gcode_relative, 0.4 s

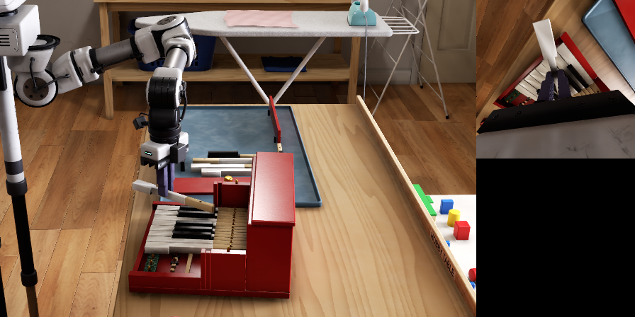R 574 -343 106, -1 1 -100, 56 83 0, 10. Base. Camera 654 -1842 843, 5 91 -40, 100 -5 1

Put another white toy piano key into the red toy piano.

G91 G1 X-9.9 Y-92.5 Z-11.8 A-0.2 B0.1 C22.9 S6.3
